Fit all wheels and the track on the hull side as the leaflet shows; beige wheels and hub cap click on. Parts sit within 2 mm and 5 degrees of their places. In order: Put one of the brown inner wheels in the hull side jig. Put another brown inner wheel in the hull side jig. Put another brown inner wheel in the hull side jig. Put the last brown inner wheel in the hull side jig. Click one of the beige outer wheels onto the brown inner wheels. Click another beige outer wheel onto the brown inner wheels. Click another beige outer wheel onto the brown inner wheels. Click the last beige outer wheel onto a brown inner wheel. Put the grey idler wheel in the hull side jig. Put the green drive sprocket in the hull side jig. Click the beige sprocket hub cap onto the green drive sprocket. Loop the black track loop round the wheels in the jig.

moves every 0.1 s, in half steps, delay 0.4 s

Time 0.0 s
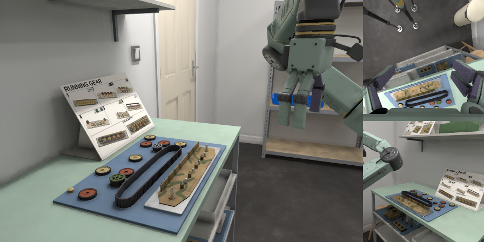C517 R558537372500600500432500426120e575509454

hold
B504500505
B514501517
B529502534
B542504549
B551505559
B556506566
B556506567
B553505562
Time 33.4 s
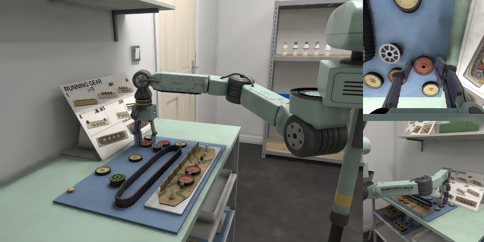C517 R463597498500600500407500537048e552545490

R500490500
R500476500
R500462500
R504452496
R519448481
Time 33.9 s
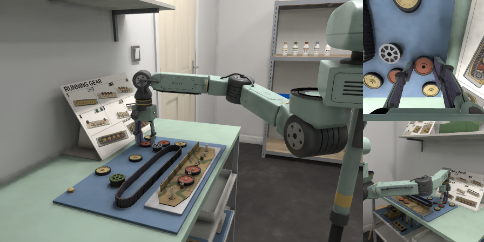C517 R463597498500600500407500537047e552544490

R540448464
R561466445
R573484431
R580498426
R580500424
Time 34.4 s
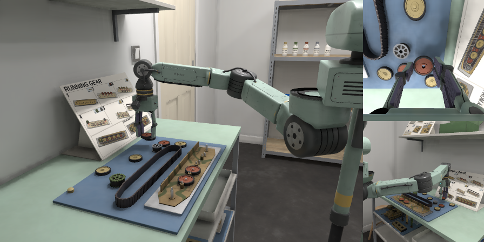C517 R467585495499600501407499537047e556538490

R580500422
R582500422
R582500424
R582500424
R582502424
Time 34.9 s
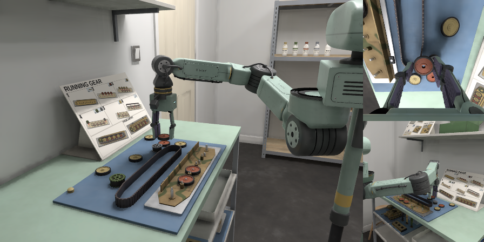C517 R487583476499600501407499536047e575535493

R576508427
R561518441
R542528460
R521524479
R506514492
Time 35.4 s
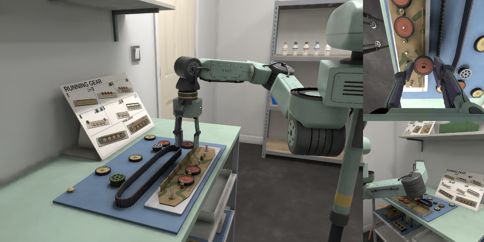C517 R508583456499600501407499536047e589534493

R500506500
hold
hold
hold
hold
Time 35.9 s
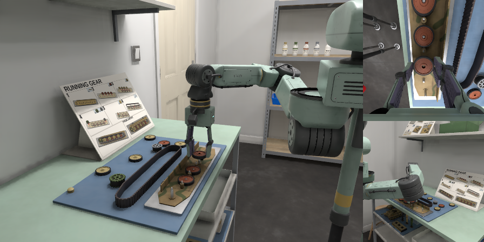C517 R513588450500600500407500536047e592536493

R500504500
R500510500
R500516500
R500518500
R500518500
R500518500
R500514500
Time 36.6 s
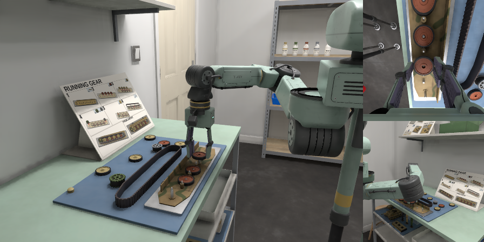C517 R513589451500600500407500537047e592537493

R500510500
R500506500
hold
hold
R500502500500500500510
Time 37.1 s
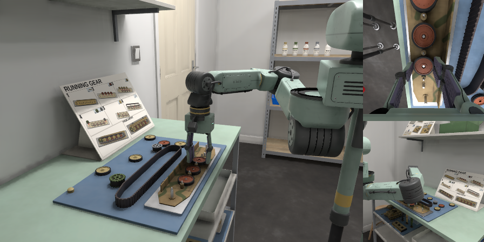C517 R513593451500600500407500536047e592539493

R500500500500500500508
hold
hold
hold
hold
hold
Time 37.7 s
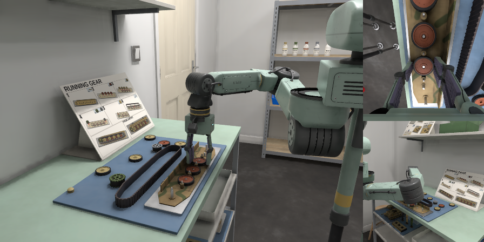C517 R513594450500600500407500536055e592539493

R500492500
R500482500
R500470500
R496464504500502500505
R481462529500506500500
R463464556500510500500
R448476580500516498500
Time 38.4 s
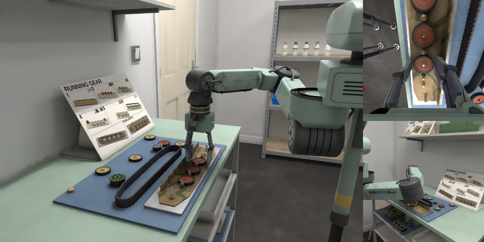C517 R513590450500600500407500537055e593537493

R442492589500518498500
R435500595500520500500
R437502597500522502500
R437500597502522502500
R437502597502520500500
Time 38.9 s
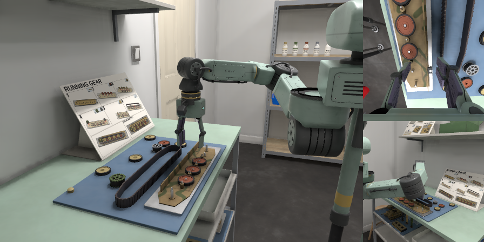C517 R503583465501600499411501546060e588535493

R438508593504518500500
R442518589502516502500
R457530566502512502500
R476538537
R489528516
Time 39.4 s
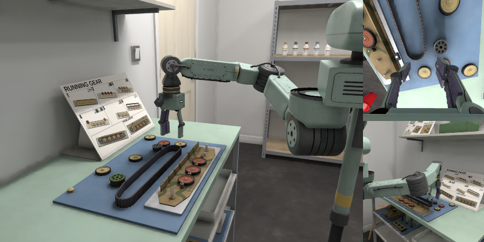C517 R487584490501600499421502562060e576536493

R496512504
hold
R500500500502502500500
hold
hold
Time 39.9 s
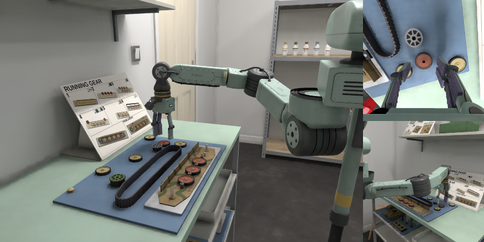C517 R481590500500600499425501566060e570539493

R500512498
R500522498
R500528500
R500526500
R500522500
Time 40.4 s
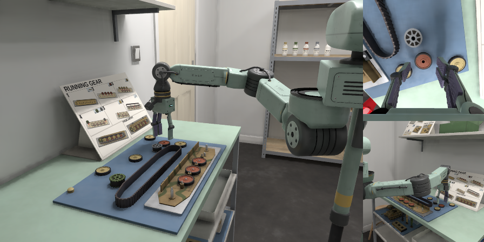C517 R481591500500600500425500566060e570539494

R500514500500500500478
R500508500
R500504500
hold
hold
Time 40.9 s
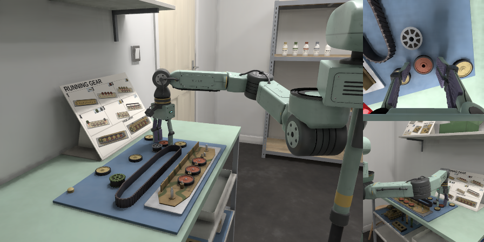C517 R481597500500600500425500566059e571542494

hold
hold
R500490500
R500478500
R500462500
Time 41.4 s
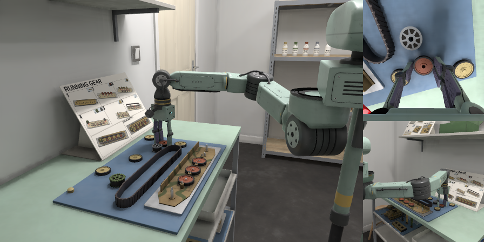C517 R481597500500600500425500566047e571542494

R502452498500498502500
R517448485500494500500
R535450470500488500500
R554464451500484500500
R569482439498482500500
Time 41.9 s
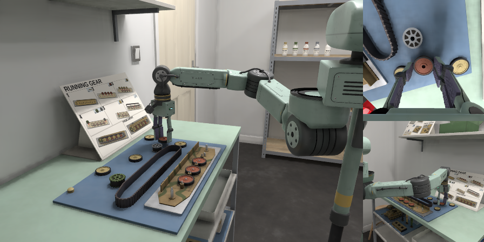C517 R481590500500600500425500566047e571539494

R575496435498480498500
R575500433498478498500
R575502431498478498500
R575502431498480498500
R575504433498482498500
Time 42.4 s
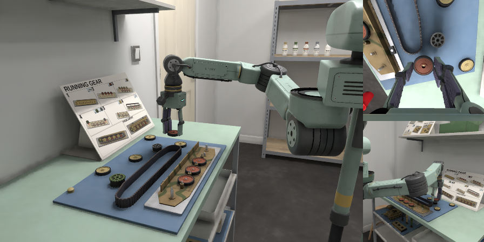C517 R495583487499600501416499555047e585535493

R571508437498484498500
R554518453498488498500
R536526468
R517524485
R504516494
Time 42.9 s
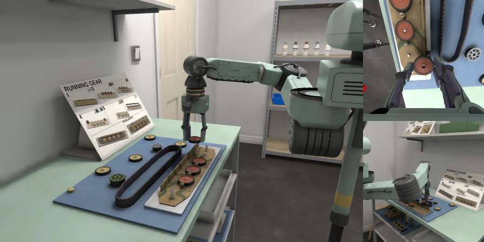C517 R514583470499600501408499539047e601536491

hold
hold
hold
hold
hold
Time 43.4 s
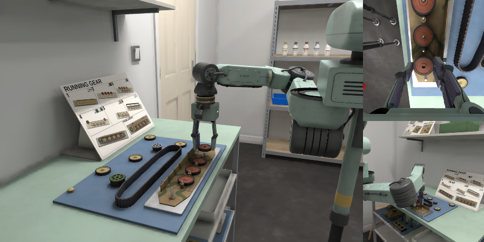C517 R519588466500600500407500537047e604539491

R502504500
R502510500
R500514500
R500516500
R500518500
R500518500
R500514500
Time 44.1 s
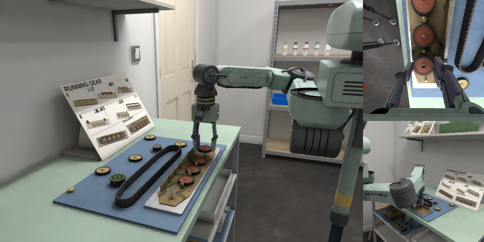C517 R519590466500600500407500537047e605540491

R500510500
R500506500
hold
hold
R500500500500498500510
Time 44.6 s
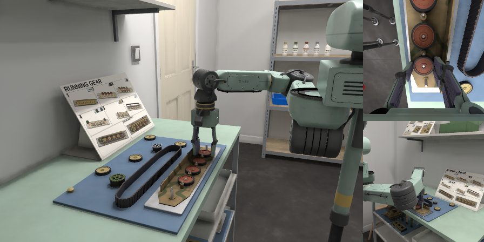C517 R519594466500600500407500537047e605542492

R500500500500498500508
hold
hold
hold
hold
hold
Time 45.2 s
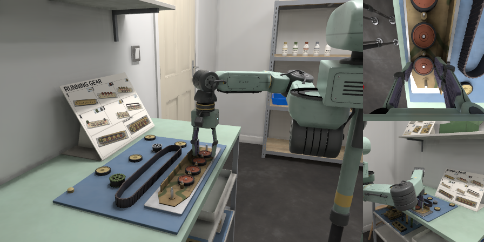C517 R519594466500600500407500536055e605542492

R500490500
R500480500
R500470500
R498464504500500500504
R485462523
R470464545
R455478564
R448492574
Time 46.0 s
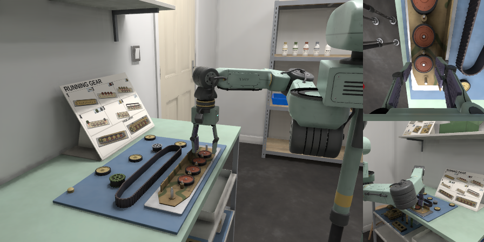C517 R519589466500600500407500536055e605539491

R446500578
R446502578
R446512578
R451522570
R468532549
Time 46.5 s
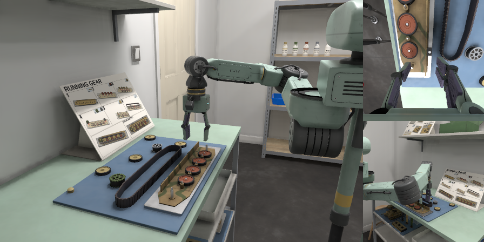C517 R509583480500600499407501536059e596538493

R483534525
R494522510
R498510502
R500502500
hold
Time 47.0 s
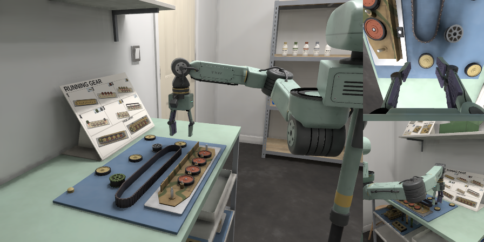C517 R498588496501600499407501536059e587541494

hold
R500510500
R500522500
R500530500
R500530500
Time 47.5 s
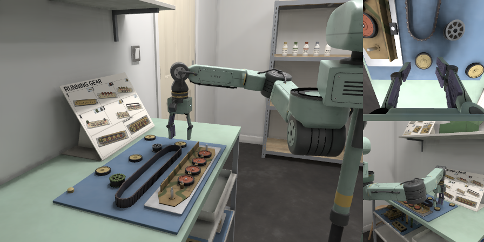C517 R498590497500600500407500536059e587542495

R500522500
R500514500500500500479
R500508500
hold
R500502500
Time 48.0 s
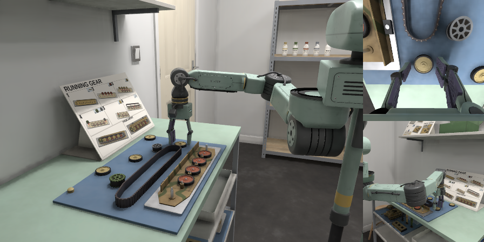C517 R498596497500600500407500536059e587545495

hold
hold
R500490500
R500478498
R500462500
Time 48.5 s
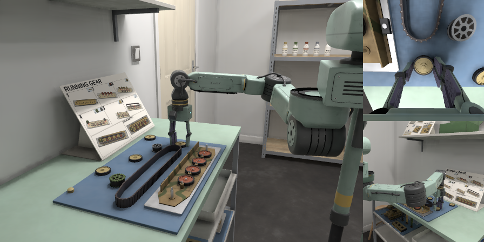C517 R498597497500600500407500536047e587545495

R500452496
R509446480
R522448457
R533464433
R540482416
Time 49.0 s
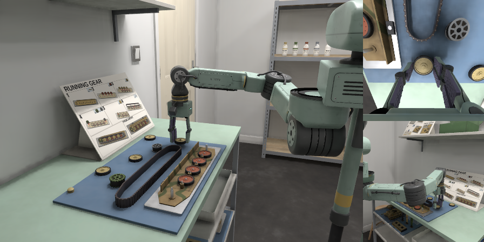C517 R498590497500600500407500536047e587542495

R544496408e532502498
R546500408e530502497
R544504408
R544506410
R533514429
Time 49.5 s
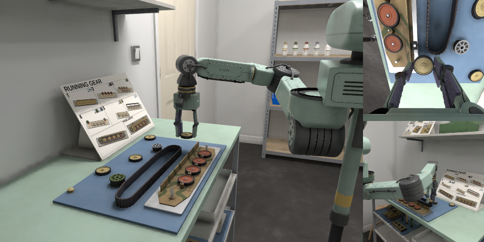C517 R506582479500600501407500536047e594537493

R522522451
R511522474
R504516490
hold
hold
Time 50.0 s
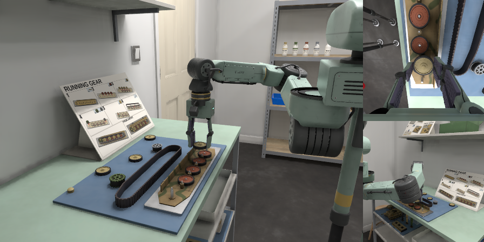C517 R515585459500600500407500536047e598537492

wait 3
R500504500
R500508500
R500510500
R500510500
R500510500
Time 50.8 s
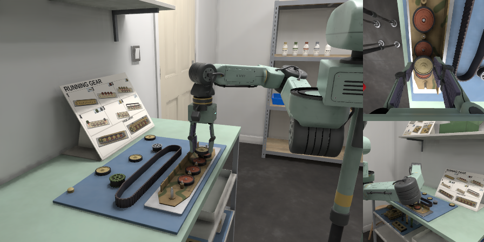C517 R516587458500600500407500536047e599538492

R500512500
R500516500
R500516500
R500520500
R500524500
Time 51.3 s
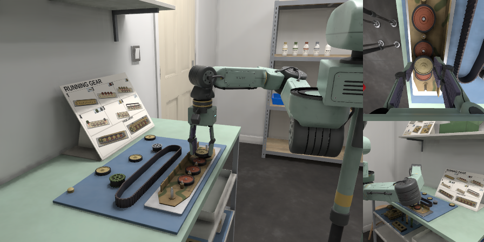C517 R516590458500600500407500536047e599539493

hold
hold
hold
R500506500
R500496500
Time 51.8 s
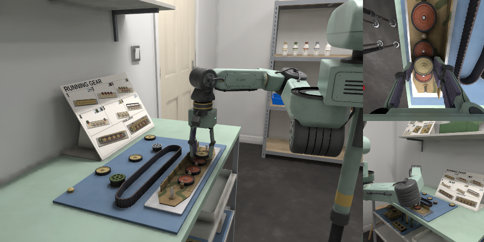C517 R516591458500600500407500536047e599540493

R500494500
hold
hold
R498496500500500500510
R498500500500500500508
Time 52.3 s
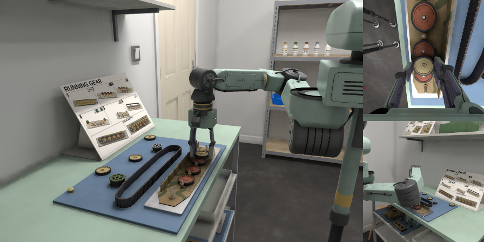C517 R516591458500600500407500536047e599540493

hold
hold
hold
R502500500
hold
hold
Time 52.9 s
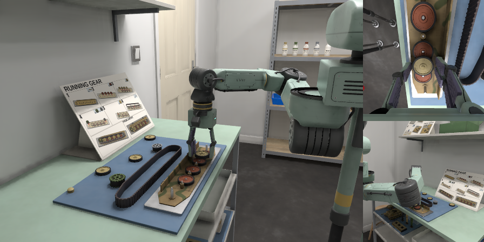C517 R516591458500600500407500536055e599540493

hold
R500494500
R500488500
R500482500
R496476504500500500504
R479470523
R458466546
R441478567
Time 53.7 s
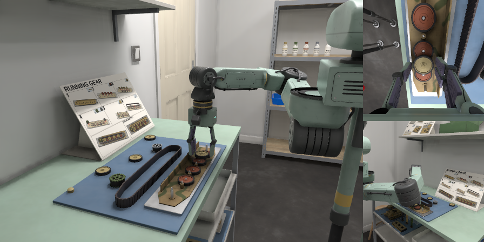C517 R516589458500600500407500536055e599539493

R432492579
R430500581
R428500583
R428500583
R428502583
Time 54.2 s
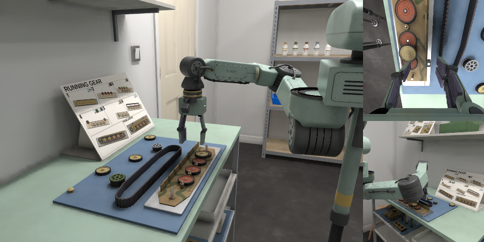C517 R505583471500600499407501536059e591537493

R430502581
R430502581
R428500585
R426502585
R428510581
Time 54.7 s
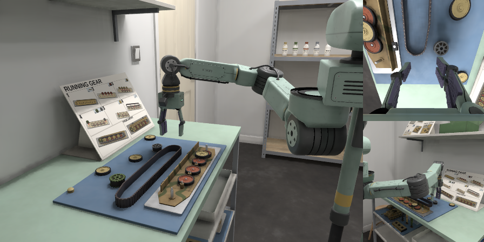C517 R486583492501600499407501536059e575538494

R434520573
R453530554
R475536531
R489528514
hold
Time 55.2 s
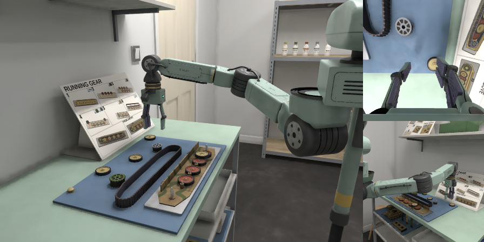C517 R468585514501600499407501536059e553539490

hold
hold
hold
R500510500
R498522500
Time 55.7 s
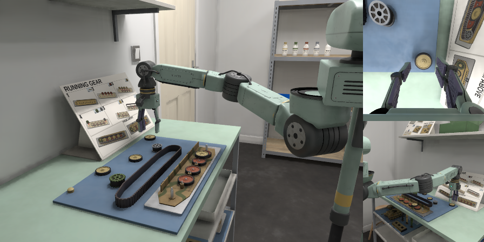C517 R465590517500600500407500536059e549542489

R498530500
R500528500
R502522500
R500514500500500500479
R500508500
R500504500
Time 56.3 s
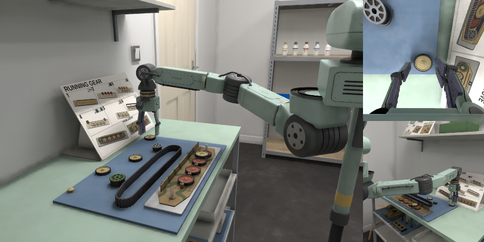C517 R464594517500600500407500536059e550544489

hold
R500502500
hold
hold
R500490500
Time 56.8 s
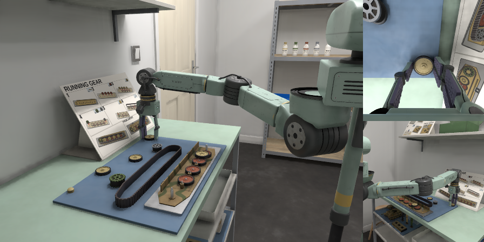C517 R465597517500600500407500536048e550545490

R500478500
R500462500
R502452496
R513446479
R526448457
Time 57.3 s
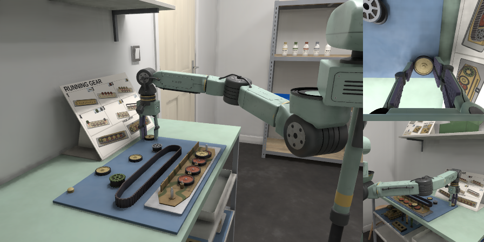C517 R465596517500600500407500536047e550545489

R541464436
R550484422
R554496412
R556500411
R556500409
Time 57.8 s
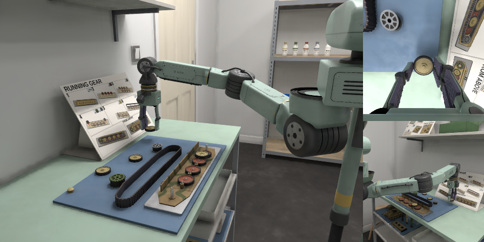C517 R468583511500600501407499536047e557538490

R554500410
R554500410
R554502412
R556502409
R556500409
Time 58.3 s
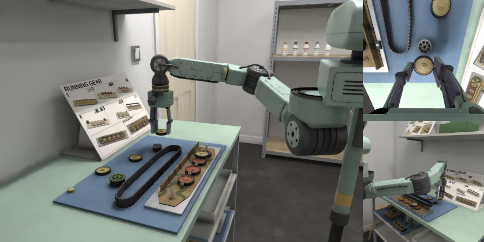C517 R482582489499600501407499536047e573536493

R554500408
R554500410
R554502410
R554506414
R541516432
